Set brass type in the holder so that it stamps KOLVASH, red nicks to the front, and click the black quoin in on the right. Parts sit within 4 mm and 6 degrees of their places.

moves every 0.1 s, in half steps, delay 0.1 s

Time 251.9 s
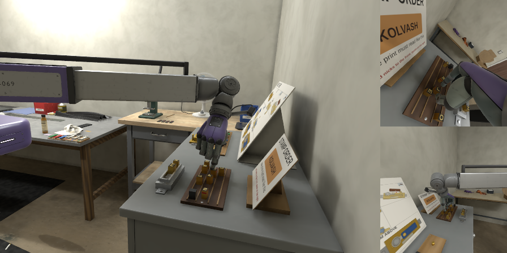C515 R520567408493600502466500406006t515529622i515565623m506536587r491532579l482532571e501515431

R497510499
R498512501
R498512501
R497508499
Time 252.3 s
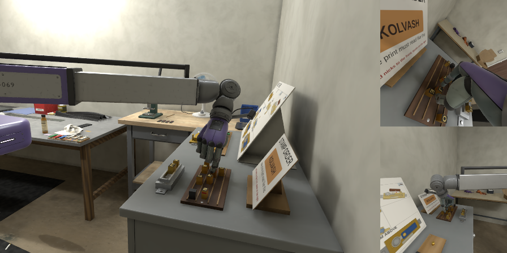C515 R520570408493600502466500406006t515530622i515565623m506536587r491532579l482532571e502517430

Rt500502500i500499500
R497500499t500505500i501496500
R497502499t500506499i501495499
Rt500506499i501495499
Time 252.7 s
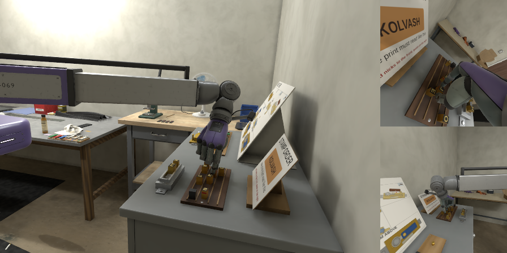C515 R520571408494600502466500406002t515533622i516563622m506536587r491532579l482532571e502518430

Rt500502499i500498500m500500499r500500499
Rt500505498i500495499m500499497r500499497l501500498
Rt501509496i501490497m500498496r500499496l502499496
Rt501509496i501489497m500498496r500499496
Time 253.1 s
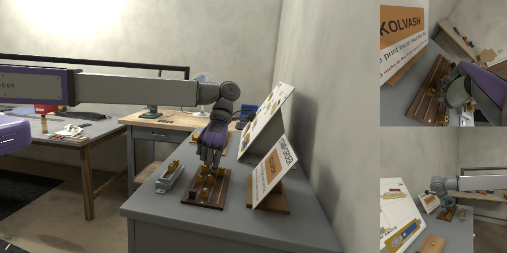C515 R520571408493600502466500406000t515536621i516560622m506536585r491531577l482532569e502519430

Rt502510497i502489497m500498496r500499496l502499496
Rt501510497m501498496r500499496l502499496
Rm501499496r500499496l501499496
Rm500499496r500499496l501499496
